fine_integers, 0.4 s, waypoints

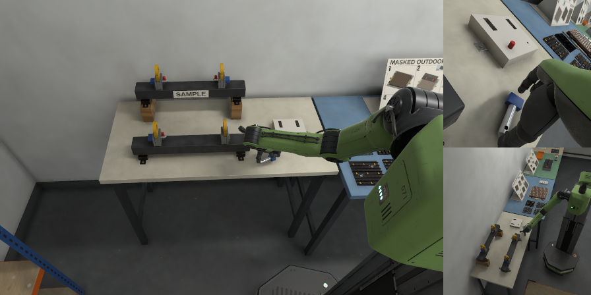R 323 -470 28, -1 -1 -100, -77 -64 1, 53, tips 15 0 125, 15 93 126, 6 44 74, -10 40 66. Base. Camera 378 323 1006, 12 -63 -77, -98 -20 2
32349,-47019,2750,28334,-13353,-58,5319,1544,20,12458,1487,9287,12563,647,4390,7394,-994,4010,6566,0,0,0

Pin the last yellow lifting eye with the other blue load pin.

31426,-47927,5256,29758,-9838,-25,3978,1484,1051,12449,1487,8208,12556,648,4392,7405,-992,3992,6562,0,0,2
